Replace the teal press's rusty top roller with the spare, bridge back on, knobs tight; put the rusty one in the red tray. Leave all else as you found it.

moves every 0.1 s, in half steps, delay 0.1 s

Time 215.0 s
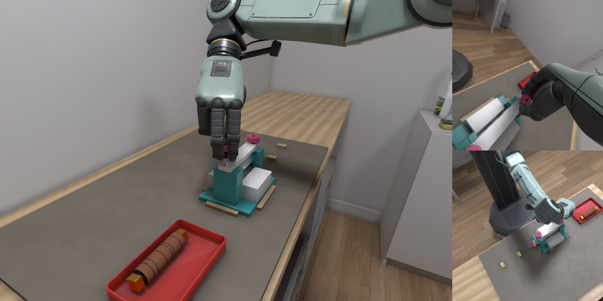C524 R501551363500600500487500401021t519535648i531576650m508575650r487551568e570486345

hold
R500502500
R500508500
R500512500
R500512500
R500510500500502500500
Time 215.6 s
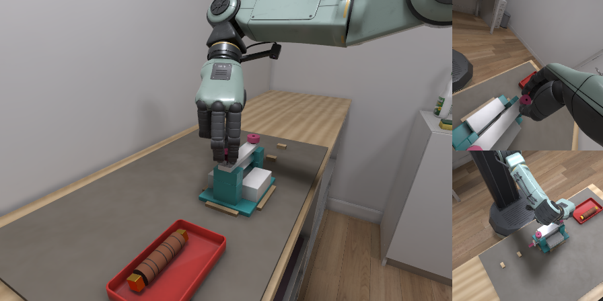C524 R501553363500600500487500401021t519535648i531576650m508575650r487551568e570485346

R500508500500510500500
R500504500501522502500
R500500500501536502500t501512497m500494498
R500502500500546500500t501513496i499494498
R500502500500554500500t502515496m500493497
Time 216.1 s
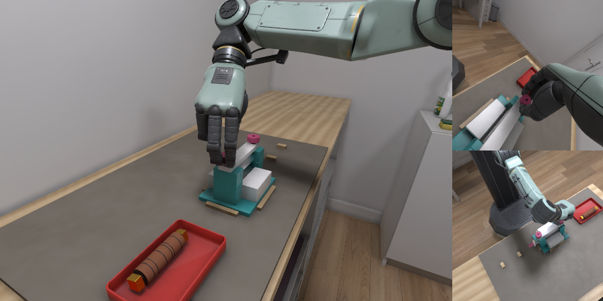C524 R501554363500600500471500404021t519535648i531575650m508575650r487551568e575495344

R500500500500560500500
R500500500500566500500t502514496
R502502499500570500500
R502500499500572500500
R502500499500576500500
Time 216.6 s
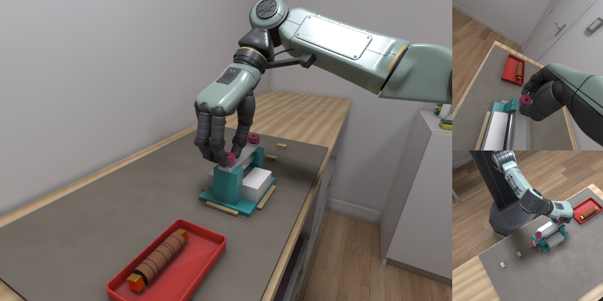C524 R501554363500600500418500443021t519536648i531576650m508575650r487551568e591517333

R499502498501576502500
R499500498503574501500
R500500500502572499500
R499502498500572500500
R499500498500572500500
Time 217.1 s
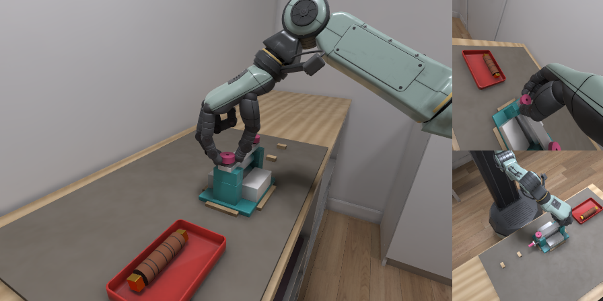C524 R501554363500600500401500511021t519535648i531575650m508575649r487551568e601527320

R499500498502570499500
R499500498502570499500
R499500498502572499500
R499500498501572497500
R499500498501572497500
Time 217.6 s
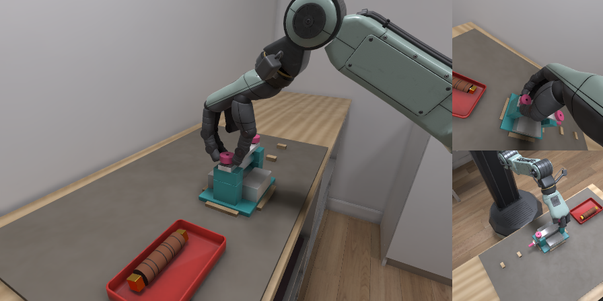C524 R501554363499600499431500572021t519535648i531575650m508575649r487551568e599529312

R500500500501572497500
R500500500501574497500
R499500498501578497500
R497500499501578497500
R498500501499578498500
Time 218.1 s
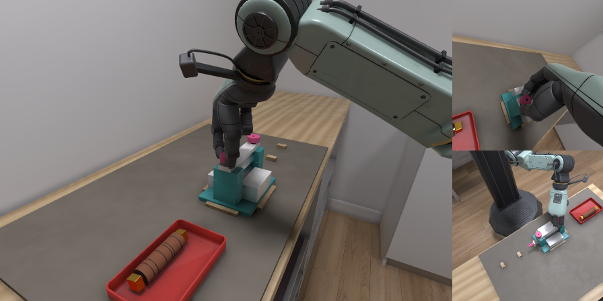C524 R501554363499600500488500599021t519535648i531576650m508575649r487551568e588523310

R498500501499578498500
R500500500499568498500
R500500500499554498500
R500500500499532498500
R500500500500512500500
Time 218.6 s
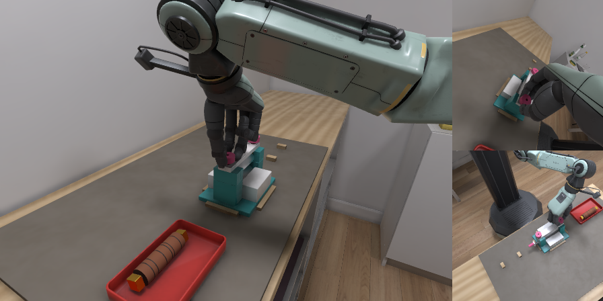C524 R501554363500600500552500585021t519535648i531575650m508575649r487551568e572508312

R500500500500502500500t502510498i499496499m500494498
Rt502509498m500495498
Rt502508498
Rt501504499i500498499m500498499
R500500500500498500500t500501500i501500500m499500500
R500500500500488500500t499500500i500501500m500501500
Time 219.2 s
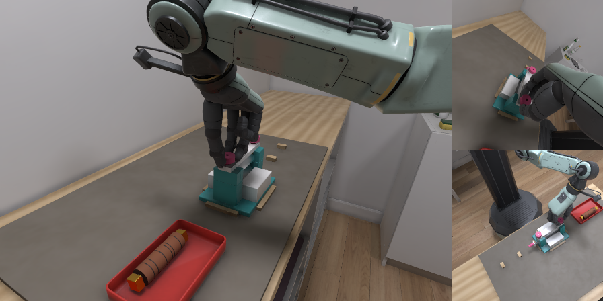C524 R501554363500600500557500582022t519534648i531576650m508575649r487551568e570507313

R500500500500476500500t500499500m500501500
R500500500500456500500i499501500m500501500
R500500500500436500500t500498500i500503500m500502500
R500500500500426500500t500496500i500505500m500505500
R500500500500422500500
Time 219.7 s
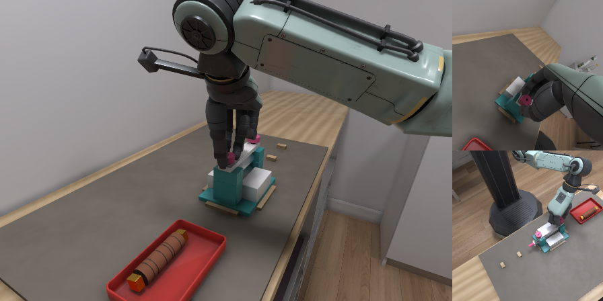C524 R501554363500600500526500597026t519532648i531578650m508578650r487551568e578515311

R500500500501422502500t500498500m500504500r500499503
R503502501501424502500i500501500r500498507
R502502499498424501500r500497508
R500500500498428501500r500499507
R501500502499430503500r500499505
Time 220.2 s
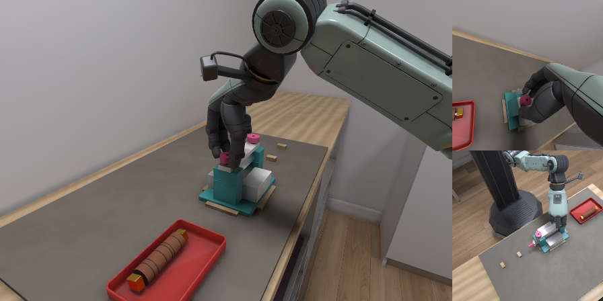C524 R501554362501600500453500588034t519529648i531582650m508583650r487549574e595527311

R501502502499430503500r500500503
R500500500498430501500r500500502
R500500500498430501500
R500500500498430501500
R500502500498428501500
